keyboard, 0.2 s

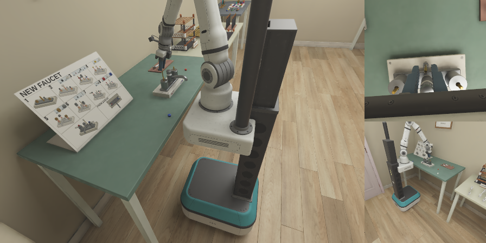R -162 463 1072, -26 96 11, 38 -1 93, 22. Base. Camera 1457, -5 64 76, 100 8 0

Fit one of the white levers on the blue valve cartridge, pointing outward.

> a3 r34 w17 k1 q7 l1
